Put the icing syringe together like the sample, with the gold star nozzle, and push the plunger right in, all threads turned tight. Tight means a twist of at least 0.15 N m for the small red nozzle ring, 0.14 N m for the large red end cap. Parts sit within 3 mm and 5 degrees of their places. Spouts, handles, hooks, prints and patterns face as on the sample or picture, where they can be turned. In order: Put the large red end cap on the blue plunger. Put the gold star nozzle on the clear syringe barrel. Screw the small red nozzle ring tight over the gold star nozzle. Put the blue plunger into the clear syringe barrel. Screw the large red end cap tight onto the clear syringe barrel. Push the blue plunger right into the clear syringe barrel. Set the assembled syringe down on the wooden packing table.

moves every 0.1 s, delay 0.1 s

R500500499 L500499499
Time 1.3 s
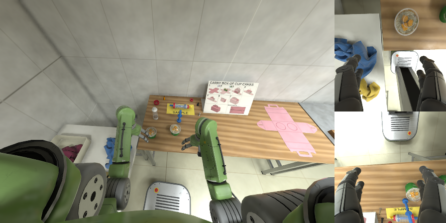C553 R543672309500600500401500512126t518426647i518574647m482574647r482426647e552628235 L451672326500600500599500488126t518574647i518426647m482426647r482574647e453626251

hold
L500500499
R500499499
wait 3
B501499501
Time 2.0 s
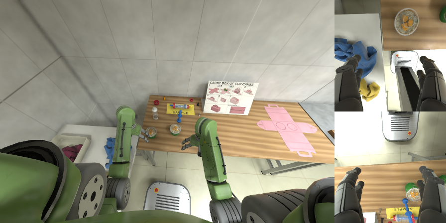C553 R543672309500600500401500512126t518426647i518574647m482574647r482426647e552628235 L451672326500600500599500488126t518574647i518426647m482426647r482574647e453626251

B505496508
B512491520
B521485533
B529480545
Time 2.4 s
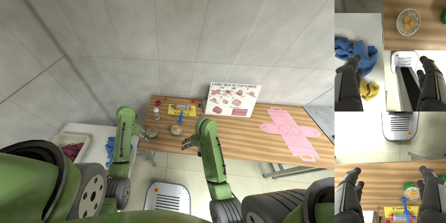C553 R544671310500600500401500512126t518426647i518574647m482574647r482426647e552628235 L452672327500600500599500488126t518574647i518426647m482426647r482574647e454626252

B536475556
B542471565
B546468572
B549467577
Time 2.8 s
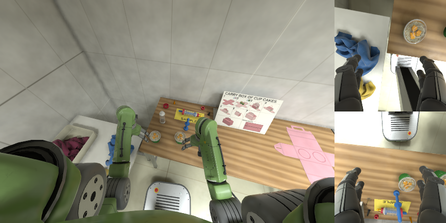C553 R543672309500600500401500512126t518426647i518574647m482574647r482426647e550628232 L451672326500600500599500488126t518574647i518426647m482426647r482574647e452626251

B551467579
B552466580
B551466578
B548468575
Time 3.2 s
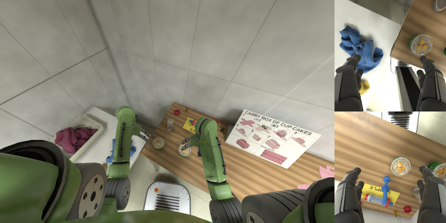C553 R543672309500600500401500512126t518426647i518574647m482574647r482426647e549628232 L451672326500600500599500488126t518574647i518426647m482426647r482574647e451626250

B545470569
B539473562
B533477552
B526482541
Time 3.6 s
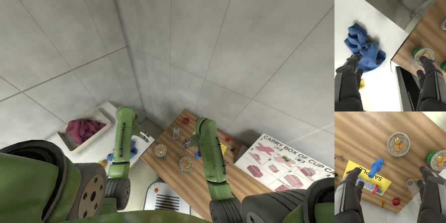C553 R543672308500600500401500512126t518426647i518574647m482574647r482426647e549628231 L451672325500600500599500488126t518574647i518426647m482426647r482574647e451626249

B518488528
B509493515
hold
hold
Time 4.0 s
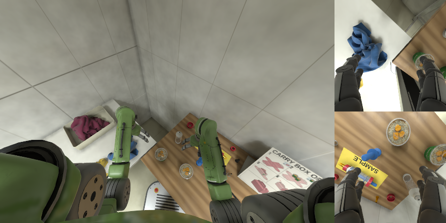C553 R543672308500600500401500512126t518426647i518574647m482574647r482426647e551628233 L451672325500600500599500488126t518574647i518426647m482426647r482574647e452625249

hold
hold
hold
hold
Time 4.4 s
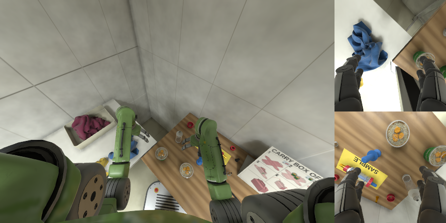C553 R544671309500600500401500512126t518426647i518574647m482574647r482426647e552628236 L451672326500600500599500488126t518574647i518426647m482426647r482574647e454626252

hold
hold
hold
hold
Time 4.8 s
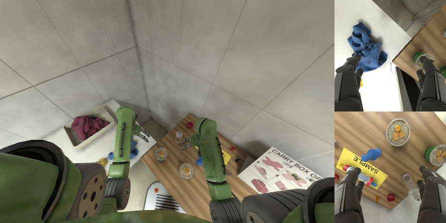C553 R543672309500600500401500512126t518426647i518574647m482574647r482426647e551628235 L451672326500600500599500488126t518574647i518426647m482426647r482574647e453626250

R501499507500497500500t500505500i500495500m500495500r500505500 L505495504500504495500t500494500i500506500m500506500r500494500
R503500519500493500500t500511500i500489500m500489500r500511500 L512489510499508489500t500489500i500511500m500511500r500489500
R500500500500500500500t500511500i500489500m500489500r500511500 L500500500500500500500t500489500i500512500m500512500r500488500
Rt500509499i500489499m500489499r500511499 L501500499t500491500i500511500m500511500r500489500
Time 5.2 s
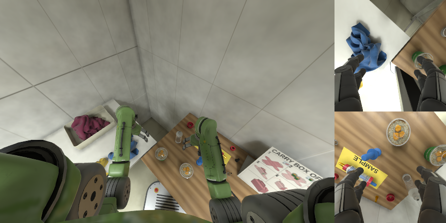C553 R544672310500600500401500511115t518434647i518565647m482565647r482435647e552628236 L452671326502600500599498486114t518565647i518435647m482435647r482565647e453625251

Rt500506500i500489500m500489500r500511500 Lt500494500i500511500m500511500r500489500
Rt500505500i500489500m500489500r500511500 Lt500495500i500511500m500511500r500489500
Rt500506500i500488500m500488500r500512500 Lt500495500i500511500m500511500r500489500
Rt500507500i500489500m500489500r500511500 Lt500493500i500511500m500511500r500489500
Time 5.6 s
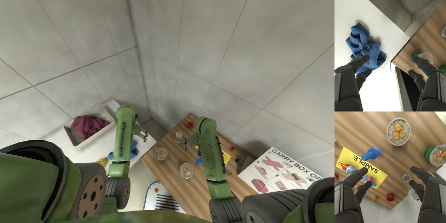C553 R543672310500600500401500511093t518443647i518552647m482552647r482448647e552628236 L452671326502600500599498486092t518557647i518448647m482448647r482552647e453625251

Rt500508500i500490500m500490500r500510500 Lt500492500i500511500m500511500r500489500
Rt500508500i500495500m500495500r500505500 Lt500491500i500505500m500505500r500495500
Rt500509500i500497500m500497500r500503500 Lt500491500i500504500m500504500r500496500
Rt500498500i500498500m500498500r500502500 Lt500491500
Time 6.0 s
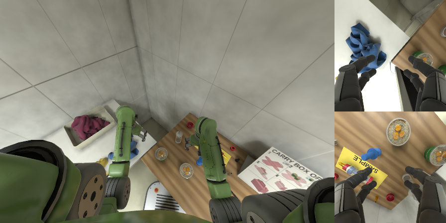C553 R543672310500600500401500511072t518453647i518542647m482542647r482458647e552628236 L452671326502600500599498486072t518546647i518459647m482459647r482541647e453625251

Rt500506500i500484498m500484498r500516498 Lt500499500i500509499m500509499r500491499
Rt500503500i500499500m500499500r500501500 Lt500500499i500501500m500501500r500499500
Rt500504500 Lt500498500
R500499500t500502500 L501499499i500497500m500497500r500503500
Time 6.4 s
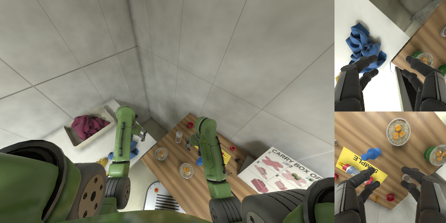C553 R543672310500600500401500511061t518458647i518535646m482535646r482465646e552628236 L452671326502600500599498486063t518542647i518463647m482463647r482537647e453625251

R501499505500498500500 L503496500500501498500
R500500499500500500500 L500499499500500500500t500499500
hold
hold
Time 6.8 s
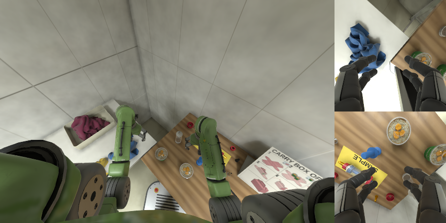C553 R544672310500600499401500511064t518460647i518539647m482539647r482461647e551628236 L452671326502600500599498486062t518539647i518461647m482461647r482539647e453625251

hold
hold
R500499500 L500500500
R501499505500498500500 L501499504
R502499511500495500500 L503499510
